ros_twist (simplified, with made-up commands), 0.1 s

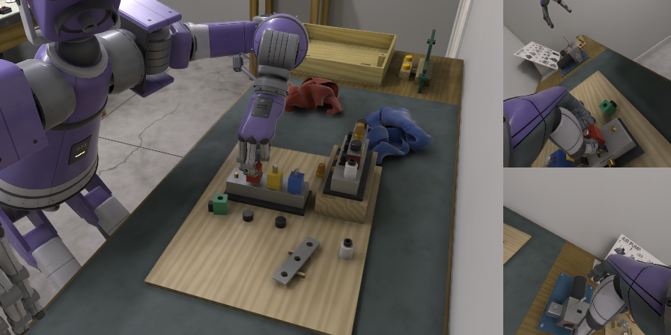R 417 -375 248, 0 0 -100, 100 0 0, 96, tips 15 -12 123, 21 106 124, 4 106 125, -13 107 122. L 397 127 88, 2 0 -100, -24 97 0, 21, tips 15 -27 124, 24 -64 126, 7 -63 126, -10 -42 56. Base. Camera 790 -486 603, -44 68 -58, 84 55 0

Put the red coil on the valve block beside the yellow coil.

right_twist: {linear: {x: 0.000, y: 0.000, z: 0.000}, angular: {x: 0.00, y: 0.00, z: 0.00}}
right_gripper: {position: 0.096}
right_thumb: {thumb_x: 0.000, thumb_y: 0.000, thumb_z: 0.000}
right_index: {index_x: 0.000, index_y: 0.000, index_z: 0.000}
right_middle: {middle_x: 0.000, middle_y: 0.000, middle_z: 0.000}
right_ring: {ring_x: 0.000, ring_y: 0.000, ring_z: 0.000}
left_twist: {linear: {x: 0.000, y: 0.000, z: 0.000}, angular: {x: 0.00, y: 0.00, z: 0.00}}
left_gripper: {position: 0.007}
left_thumb: {thumb_x: 0.000, thumb_y: 0.000, thumb_z: 0.000}
left_index: {index_x: 0.000, index_y: 0.000, index_z: 0.000}
left_middle: {middle_x: 0.000, middle_y: 0.000, middle_z: 0.000}
left_ring: {ring_x: 0.000, ring_y: 0.000, ring_z: 0.000}
cmd_vel: {linear: {x: 0.000, y: 0.000}, angular: {z: 0.00}}
